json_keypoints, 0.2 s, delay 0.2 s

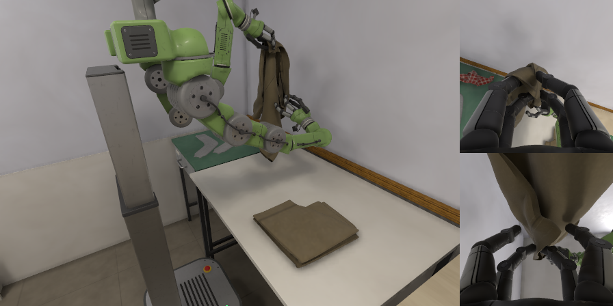R 639 75 388, -3 87 50, -100 -4 0, 71, tips 18 -32 146, 18 55 147, -18 8 145, -18 -8 145. L 582 131 636, 84 0 -54, 19 -94 29, 0, tips 19 4 147, 18 -12 147, -18 -5 147, -18 10 148. Base. Camera -119 -820 684, 39 81 -44, 89 -46 -6
{"right": {"points": [642.4, -29.0, 328.1, 684.3, 76.6, 387.9, 593.2, 73.3, 388.0], "thumb": [18.3, -31.8, 146.4], "index": [18.4, 55.4, 146.8], "middle": [-18.4, 8.3, 145.5], "ring": [-18.4, -7.6, 144.7]}, "left": {"points": [480.9, 130.5, 700.8, 583.7, 121.0, 638.8, 579.9, 140.0, 632.9], "thumb": [19.2, 4.3, 147.3], "index": [18.4, -12.0, 146.8], "middle": [-18.4, -4.5, 146.6], "ring": [-18.4, 10.3, 148.0]}, "base": [0.0, 0.0, 0.000]}

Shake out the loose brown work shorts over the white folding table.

{"right": {"points": [642.2, -29.0, 328.2, 658.6, 75.7, 388.0, 618.6, 74.2, 388.0], "thumb": [18.2, -2.2, 143.7], "index": [18.4, 29.3, 146.6], "middle": [-18.4, 0.7, 142.0], "ring": [-18.4, -1.1, 142.6]}, "left": {"points": [480.4, 130.3, 701.2, 583.3, 121.1, 639.4, 579.6, 139.8, 633.6], "thumb": [18.6, -23.7, 129.3], "index": [18.4, 27.9, 120.5], "middle": [-18.4, 33.3, 119.2], "ring": [-18.4, -29.6, 119.8]}, "base": [0.1, -0.1, 0.000]}
